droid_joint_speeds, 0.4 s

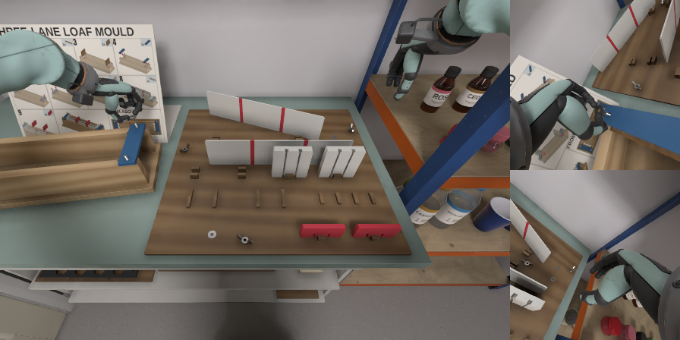R joints 95 77 -63 102 103 -97 88, 575 -273 232, 0 0 -100, 98 -18 0, 36, tips 12 15 104, 18 64 105, 3 64 105. L joints 92 76 -81 84 118 -55 11, 622 298 125, 0 0 -100, -87 50 0, 6, tips 15 -26 90, 15 -50 92, 5 -38 53. Torso joints 210. Base. Head 0 40. Camera 165 0 468, 65 0 -76, 0 -100 0

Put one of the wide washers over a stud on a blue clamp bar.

[0.01, 0.00, 0.00, 0.00, 0.01, -0.01, 0.00, 0.55, 0.000, 0.000, 0.000, 0.000, 0.000, 0.000, 0.000, 0.000, 0.000, 0.03, 0.00, -0.12, 0.03, -0.02, 0.12, -0.02, 1.00, 0.000, 0.000, 0.000, 0.000, 0.000, 0.000, 0.000, 0.000, 0.000, -0.002, 0.000, 0.000, 0.000, 0.00, 0.00]
